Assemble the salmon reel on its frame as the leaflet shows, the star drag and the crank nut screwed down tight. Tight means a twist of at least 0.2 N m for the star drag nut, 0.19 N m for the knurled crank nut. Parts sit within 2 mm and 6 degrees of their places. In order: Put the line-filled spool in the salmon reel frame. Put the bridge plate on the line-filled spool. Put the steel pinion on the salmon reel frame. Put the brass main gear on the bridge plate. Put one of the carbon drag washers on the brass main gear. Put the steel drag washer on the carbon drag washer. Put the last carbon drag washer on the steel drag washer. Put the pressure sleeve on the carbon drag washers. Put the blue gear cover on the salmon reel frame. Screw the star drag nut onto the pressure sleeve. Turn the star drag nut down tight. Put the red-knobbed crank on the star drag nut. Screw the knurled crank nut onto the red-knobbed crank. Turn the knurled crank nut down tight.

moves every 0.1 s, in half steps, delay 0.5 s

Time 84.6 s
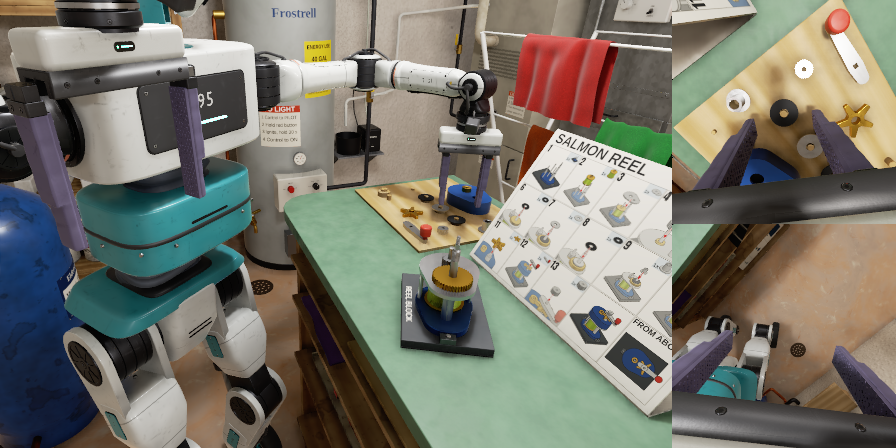C527 R454550349501600500448501414128e381481328 L574606484500600500401500513071e518539534

L498534499
L500540500
L502534501
L502524501
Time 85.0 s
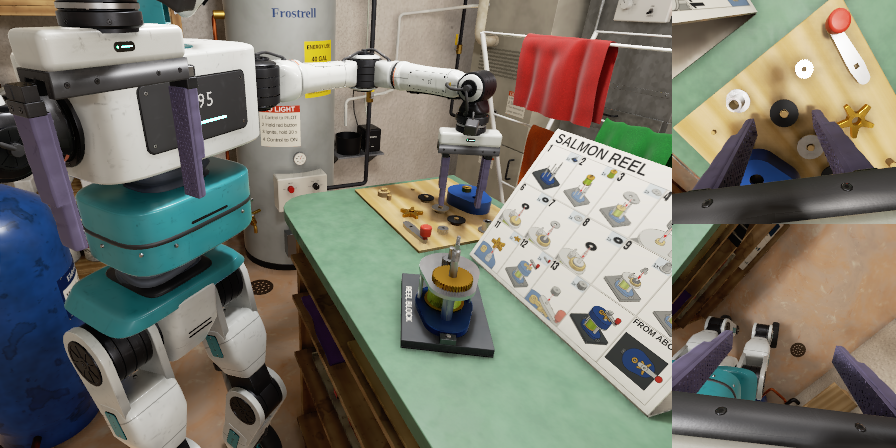C527 R454550349501600500448501414128e381481328 L574606484500600500401500513071e518539534

L500514500
hold
hold
hold
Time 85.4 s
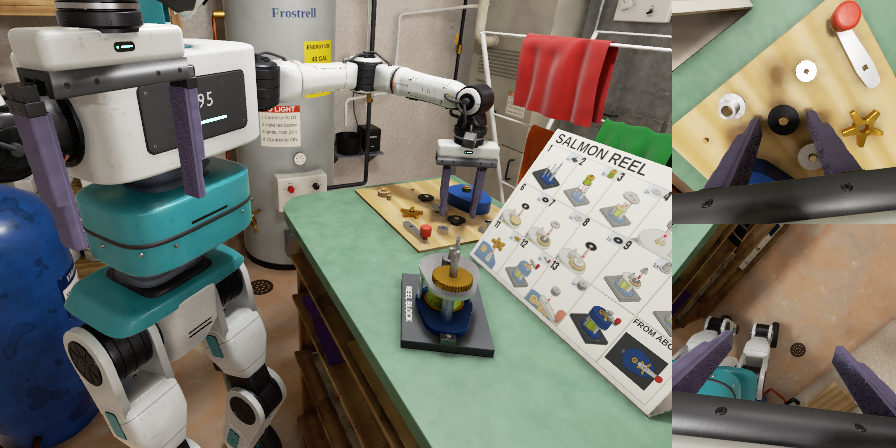C527 R454550349501600500448501414128e381481328 L574614484500600500401500513058e518540534

L500500500500500500471
hold
hold
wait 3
L500492500
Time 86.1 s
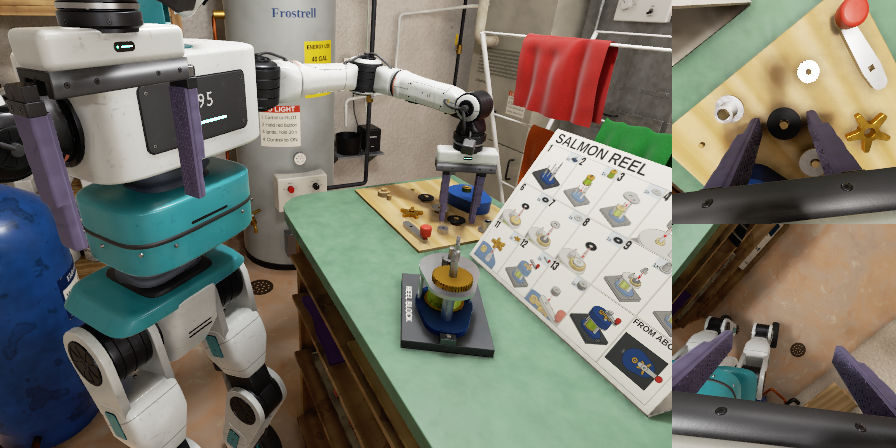C527 R454550349501600500448501414128e381481328 L574616484500600500401500513058e518541533

L500482500
L500464500
L500442500
Re502500501 L497424495e502480499
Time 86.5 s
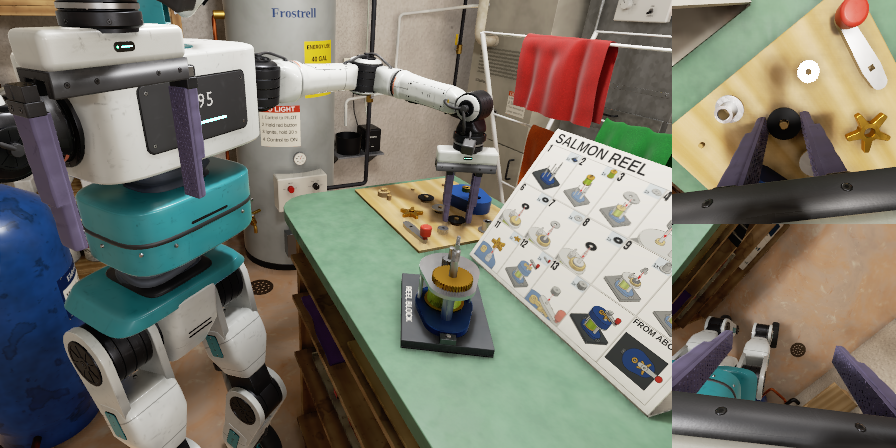C527 R454550349501600500448501414128e381481328 L574616484500600500401500513042e518541533

L494416486
L486420467
L477430446
L472442428
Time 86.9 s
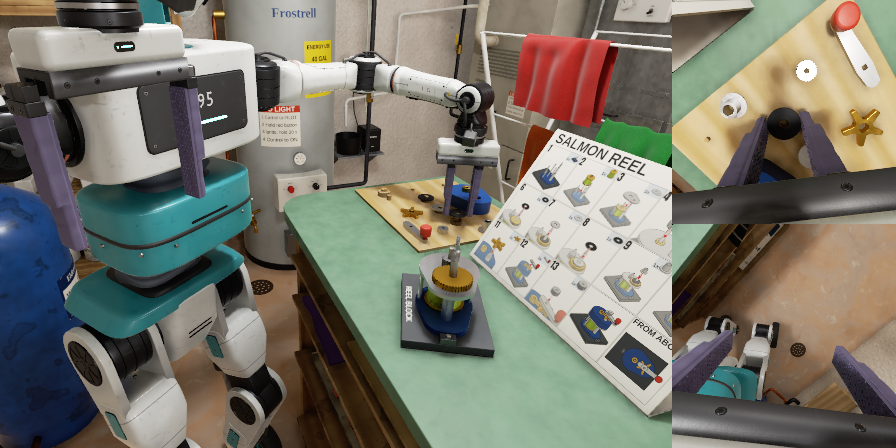C527 R454550349501600500448501414128e381481328 L574610484500600500401500513042e518540534

L465454414
L463460409
L463460409e530476450
L465462409
